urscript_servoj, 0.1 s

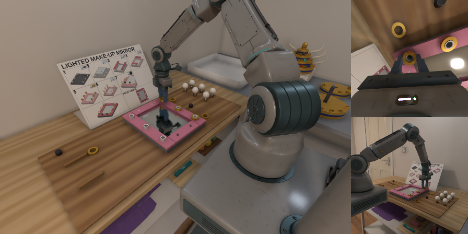R joints 41 54 33 93 -38 44 -61, 590 -177 60, 1 0 -100, -94 33 -1, 37. Torso joints 541. Base. Camera 19 410 534, 52 -62 -59, -77 -64 0
servoj([0.7137, 0.9396, 0.5740, 1.6239, -0.6697, 0.7755, -1.0679])
rq_move(170)
set_torso([0.541])
set_base([0.000, 0.000, 0.0000])

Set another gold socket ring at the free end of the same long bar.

servoj([0.6895, 0.9278, 0.5335, 1.6265, -0.6291, 0.7569, -0.9299])
rq_move(193)
set_base([0.000, 0.000, 0.0001])
